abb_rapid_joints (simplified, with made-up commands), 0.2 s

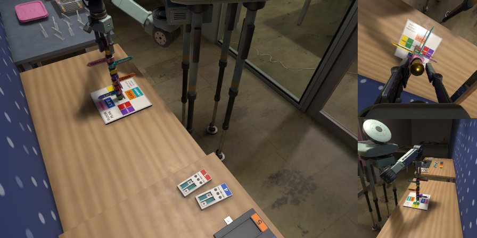R joints 38 109 -53 121 128 -109 -136, 500 150 329, 0 0 -100, -78 62 0, 40. Torso joints 603. Base. Camera 283 1124 944, -7 -65 -76, -99 10 0
MoveAbsJ [38.4,109.2,-53.0,120.9,127.5,-108.7,-136.1], v10, fine, tool0;
g_MoveTo 39.8;
Set_torso [602.6];
Set_base [0.0,0.0,0.0];

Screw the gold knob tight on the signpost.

g_MoveTo 22.9;
Set_base [-0.3,0.2,0.0];
